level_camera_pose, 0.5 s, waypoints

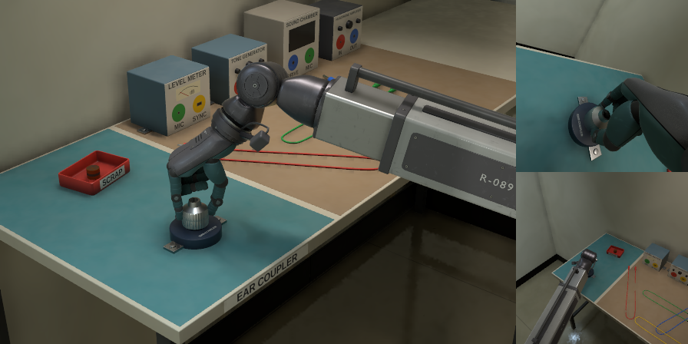R -102 648 1103, 0 100 0, -99 0 -11, 14, tips 11 23 122, 20 72 124, 6 32 78, -8 29 70, -16 30 60. Base. Camera 695, 0 47 88, 100 0 0
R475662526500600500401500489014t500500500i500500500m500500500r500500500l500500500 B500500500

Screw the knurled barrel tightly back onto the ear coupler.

R475662526500600500411500546000t509526491i500471492m501499493r500500495l500501497
